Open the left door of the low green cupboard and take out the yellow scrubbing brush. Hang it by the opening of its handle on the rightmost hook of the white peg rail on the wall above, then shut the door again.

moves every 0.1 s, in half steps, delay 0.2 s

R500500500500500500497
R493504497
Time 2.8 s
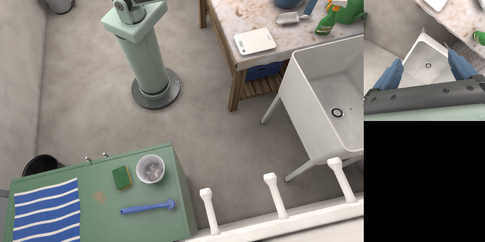C565 R618670450500600500555500584094e596621459

R484508490500502500493
R465514481500504500500
R446522474500508500497
R426532464500510500500
R415536460498512500497
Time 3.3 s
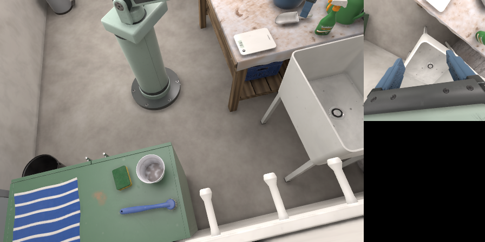C565 R612672447500600500556500583084e592622457

R407538457496512501500
R403538460496512501496
R403538458496514499500
R405538461496514499497
R403540460494514499500
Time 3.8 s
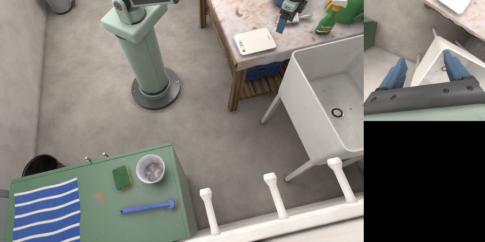C565 R589682436500600498565501576077e570631449

R403540460493512497497
R403540462493512495500
R405538461493512497496
R405538460491514497500
R405540460491512495497
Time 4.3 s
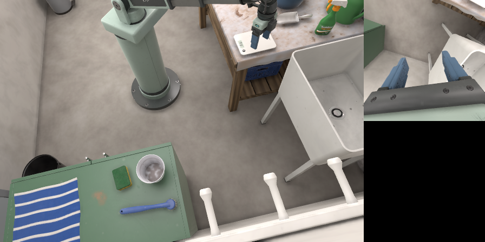C565 R563692425503600493574503567067e544642443

R403540460491512495500
R403540460491512495497
R405540460491512495500
R407540461491510495497
R407540461491510495500
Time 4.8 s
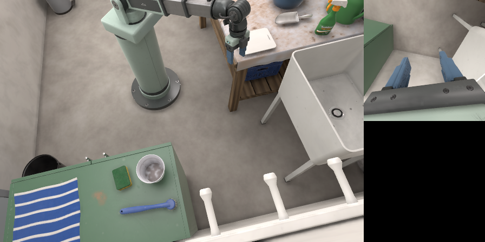C565 R538703413506599485581504558061e518652438

R405538460491510495496
R407538459491510495500
R407540461489510494497
R405540461489510494500
R403540462489508494497
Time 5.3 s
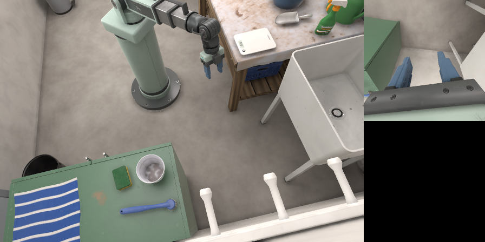C565 R513714402510597476587503550051e493663434

R405538461491508495500
R401538462489508496497
R406538463489508496500
R404538466489510494500
R404536466489510494500
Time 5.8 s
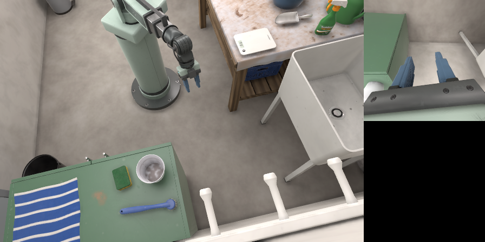C565 R487725391513593466590502543045e468674431

R404536468489508496500
R402536466489508496500
R398536467487510496500
R400534468487510496500
R401536470487510496500
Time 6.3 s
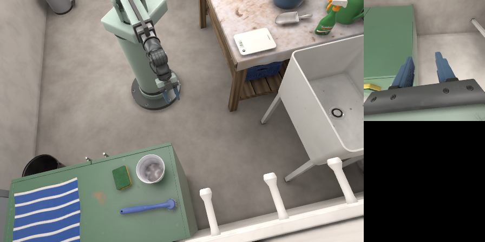C565 R461735381516589456594501535045e445685430

R403536470487510496500
R399534471487510496500
R401534470487510496500
R397534471485512496500
R401534472486512498500
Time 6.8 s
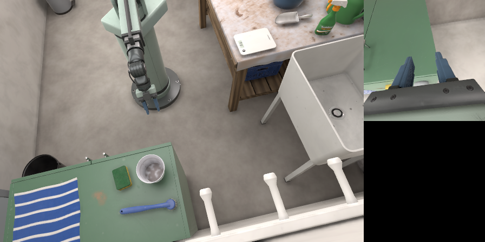C565 R434744372515582445597499526045e423696429

R399536471486512498500
R400536468486512498500
R400536468486514500500
R400540466484514500500
R406540463484514500500
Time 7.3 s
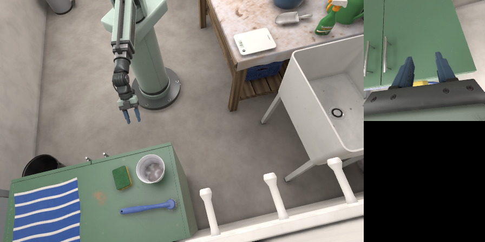C565 R406754364511573433599499516045e402708427

R409544459486514500500
R412548450486516500500
R428548450486514500500
R440546450486512500500
R460536459490508501500
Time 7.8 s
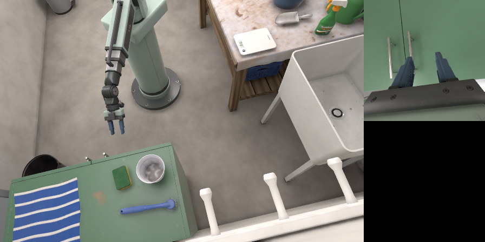C565 R382766352502563422600500503045e385722422

R476526471494506501500
R489514483
hold
hold
hold
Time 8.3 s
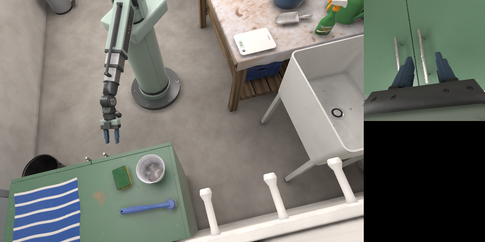C565 R374773343498558418600500497045e380733414

R500500500
R500500498
R499504492
R497508482
R493516467
R491522453500500500493
R488526445
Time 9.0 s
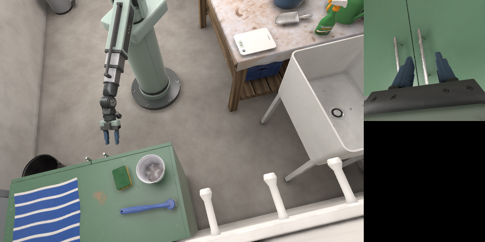C565 R374774342498558418600500497045e379734412

R490526443498502502485
R490526447
R493526454500500500500
R495520466
R498516474
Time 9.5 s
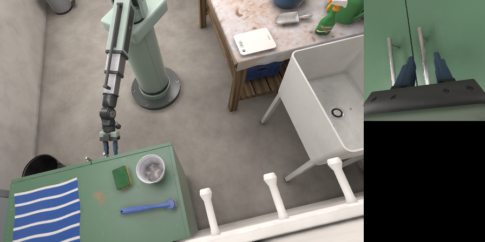C565 R372781327497557418600501496035e378740398

R500512484
R501508490500500500470
hold
hold
hold
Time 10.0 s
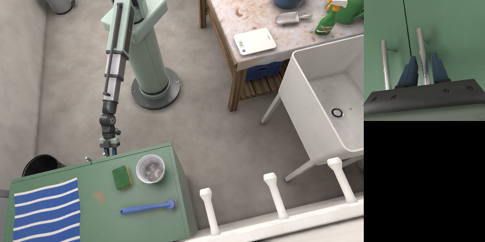C565 R371785321497557418600500497030e377744392

hold
R500500500
R500500502
R499500508500502500500
R499502518500506500500
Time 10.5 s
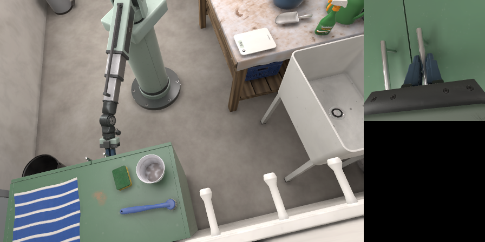C565 R371785321497557418600500497015e377744392

R499502533500510500500
R497502549502512500500
R499502561502514500500
R500502565500516500500
R502502566500516500500
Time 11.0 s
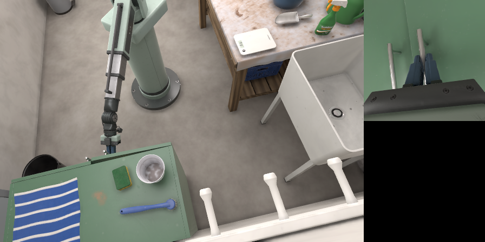C565 R371785327492557418600500490012e379744397

R503502562502516500500
R506502556502516500500
R508502555502516500500
R510502557502516500500
R513504561502518500500
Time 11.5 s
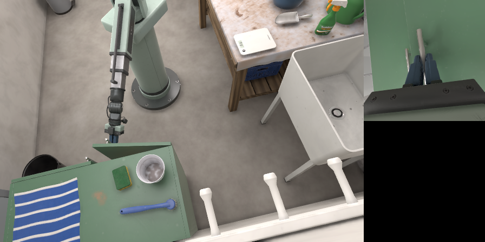C565 R371785343480557420597500475012e385743412

R518504566502520500500
R523504571502524500500
R530506576504528499500
R536506582504530499500
R545504584504532497500
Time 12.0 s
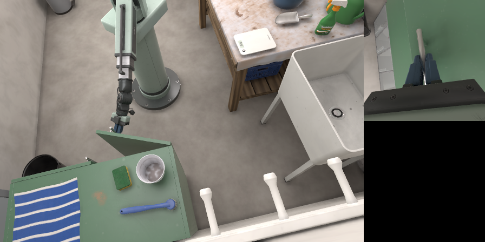C565 R375785360465557426590500457012e396743426

R552504589502536498500
R560504588502536498500
R565504585502536498500
R571504581502536498500
R578504577502536498500
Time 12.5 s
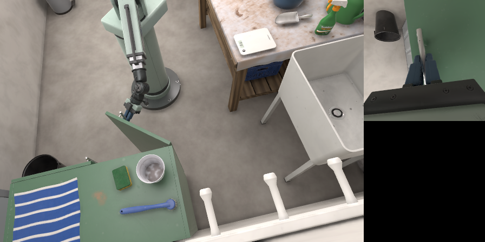C565 R386785384443556440573500431012e415742440

R581504571502534498500
R587504568502534498500
R590504559502532498500
R595504555500532498500
R600504548500532498500
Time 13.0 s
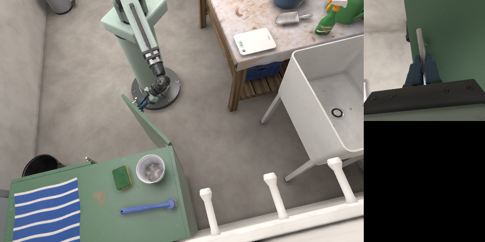C565 R406785405426556462546500411012e440742447

R601504542499532496500
R594504535500528498500
R581504526500524498500
R557504518500516498500
R534504511500510498532
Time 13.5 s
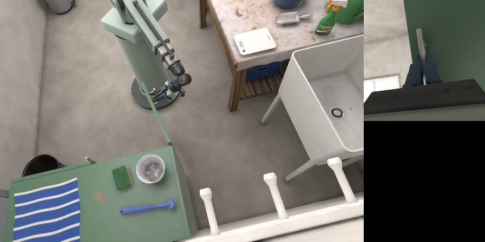C565 R432785418419556485518500402012e465743445

R515504508
R505504505
hold
hold
hold
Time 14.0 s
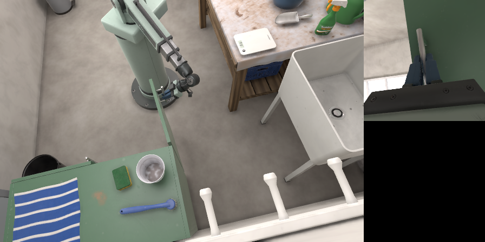C565 R440785420418557493509500400017e473743443

hold
hold
hold
hold
R508492499
R516484500
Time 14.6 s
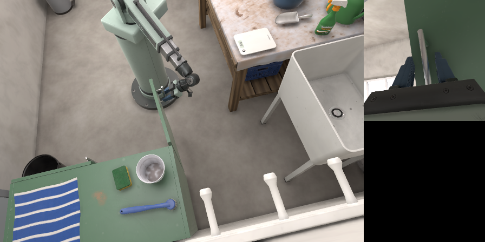C565 R440785420418557492509500400044e473743443

R527470502502500502500
R539454502503496504500
R547438501507490505500
R546428499511484506500
R540424494516480510500
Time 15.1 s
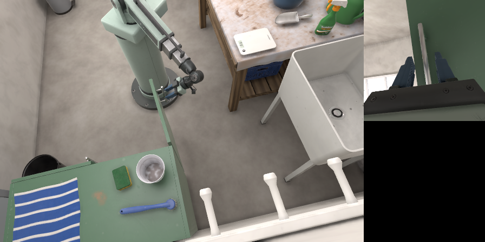C565 R447777421418556491512502401044e478738444

R531418489518476511500
R519418481520472511500
R508420473520470509500
R494426460520468509500
R483430452520468509500
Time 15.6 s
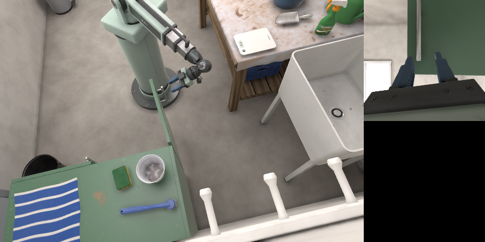C565 R456756418416551482531518407044e487723446

R472438446520470509500
R463444439518468510497
R456454436518468510500
R452462436518470510500
R448468433518470511500
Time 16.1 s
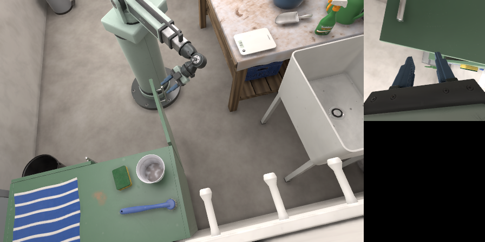C565 R450739404420549467554537424043e481709443

R446474433516468512500
R444482436516470512500
R442490436518470513500
R442496436518470513500
R443502440518470513500
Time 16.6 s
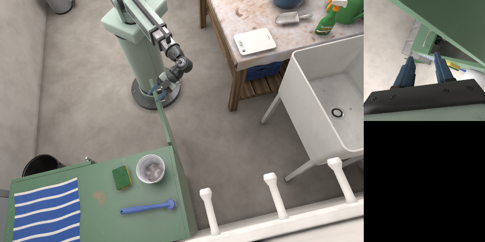C565 R436732386426548453567554449041e466703435

R443508442518472513500
R445516441518472513500
R445522441518470513500
R445528445518470513500
R446534447518472513500
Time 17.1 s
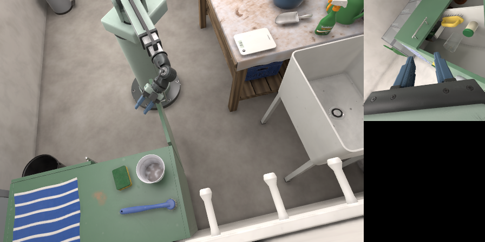C565 R420734369434548442569569478041e450704426

R448538447518472513500
R448546447518472513500
R450552451518472513500
R453556452518472513500
R453560452518470513500
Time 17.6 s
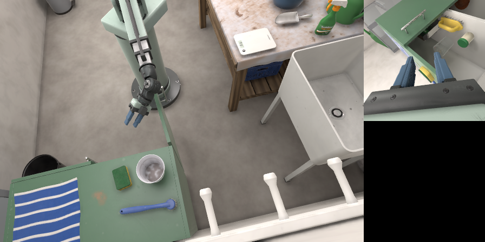C565 R406744354444550434561579508041e434711417

R454566452518470511500
R454572452518470513500
R456576452518470513500
R461578453516472514500
R461584453514470514500
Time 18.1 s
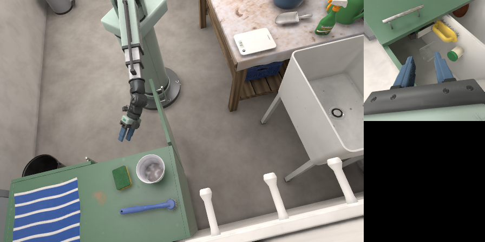C565 R394762341456555429543582537041e418724407

R460584451515470516500
R464582451513470516500
R468580450511470517500
R468576448511470519500
R472570446509472519500
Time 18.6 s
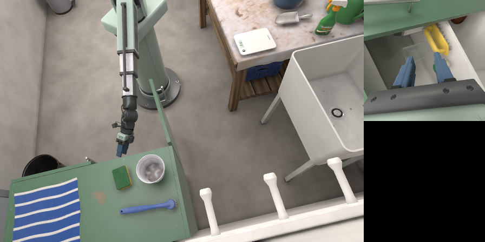C565 R384784328468558425518581556041e404741395

R476562449507474519500
R481550456505478518500
R485530470504486512500
R491518481501492508500
R497508492501496504500
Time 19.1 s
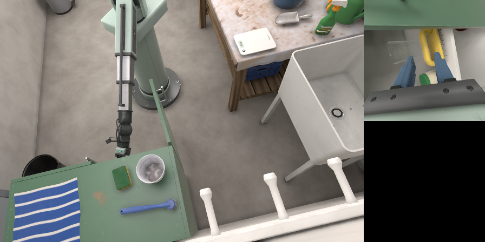C565 R378801314475558422491578562041e393757383

hold
hold
R501506494
R504512483
R505522467
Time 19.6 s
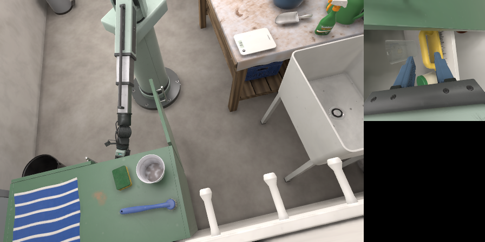C565 R377802313476558422487578562041e392759381

R508532456500500498497
R507538448
R504540447500498500500
R501536453
R498530462
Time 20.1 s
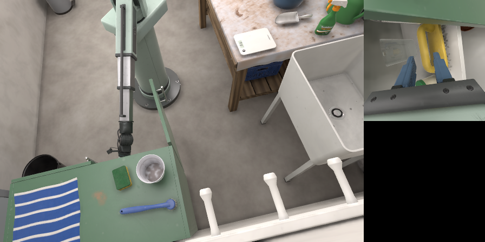C565 R379810302477558422488578562038e393766371

R494522471
R493518477
R496512484
R499508490
hold
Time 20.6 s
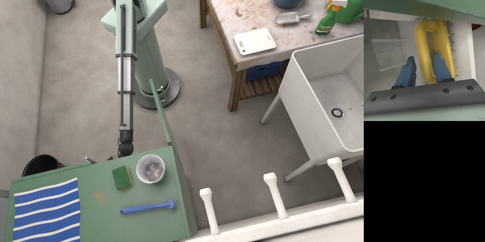C565 R378817293477558422487578562038e392773361

R500500498500500500462
hold
hold
hold
hold
hold
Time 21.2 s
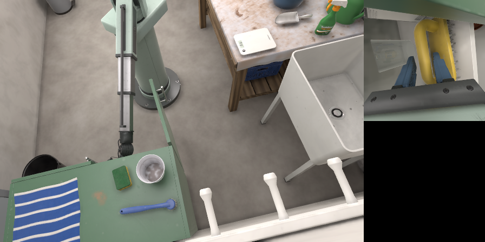C565 R378817292477558422487578562033e392774360

hold
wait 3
R502494502
R507486505
R516472516499500496500
R528460526499500494500
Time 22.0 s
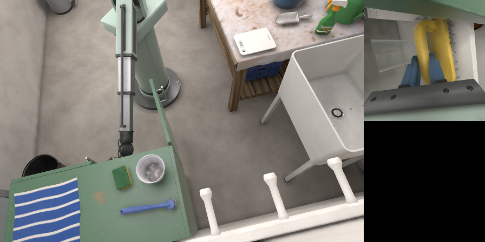C565 R378817292477558422487578562022e392773360

R544450540499502490500
R556444550498502486500
R561442558498502484500
R566442561500500484500
R564440563502500486500
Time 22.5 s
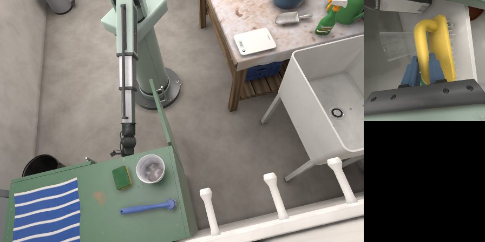C565 R387806301481559422493579561022e398763369

R562434562502500486500
R557432558502500490500
R557428556505498491500
R552426553507496495500
R550418551508496499500
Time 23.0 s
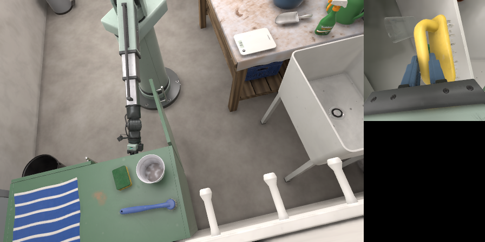C565 R404789318488562423504578562022e409745386

R545416544509494505500
R540410539509494509500
R535406531512492512500
R528400524513492518500
R522400513511494523500
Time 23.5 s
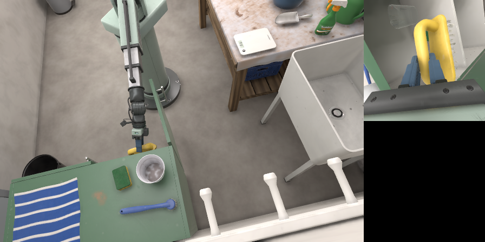C565 R416767331490568428500573569022e418723397

R517394506510494525500
R512394498510494527500
R509394493508496529500
R510396484506498529500
R511392482504498530500
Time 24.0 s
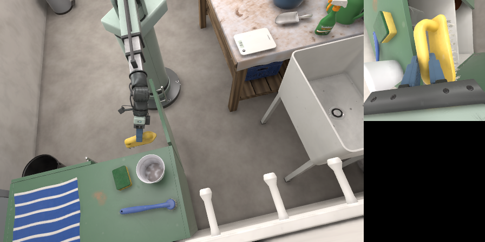C565 R422739335480573435481563576022e428697397

R511392478504500528500
R515394478502500526500
R520396473500500526500
R526398472498500525500
R532400469497500523500
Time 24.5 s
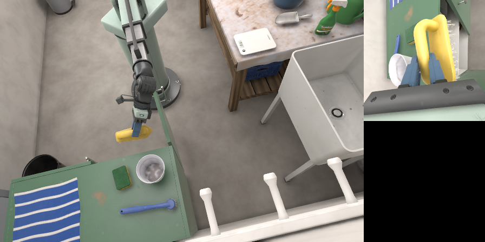C565 R425710330462568437465552578022e440675390

R536400468497498523500
R541406466495498521500
R547410465493498519500
R555410462491496520500
R559414459491496520500
